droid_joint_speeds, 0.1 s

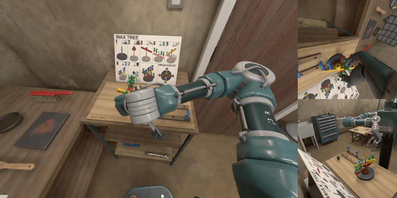R joints 90 29 -86 137 47 -85 -19, 444 31 1016, 85 -23 -47, -6 85 -53, 29, tips 15 25 124, 24 69 125, 6 69 126, -10 40 66, -21 39 59. Torso joints 657. Camera 132 -9 1376, 66 -5 -75, -8 -100 0

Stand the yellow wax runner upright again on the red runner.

[0.19, -0.56, -0.31, -0.24, -0.27, -0.28, -0.17, 0.69, 0.000, 0.000, 0.000, 0.000, 0.000, 0.000, 0.000, 0.000, 0.000, 0.000, 0.000, 0.000, 0.000, 0.000, 0.000, -0.001]
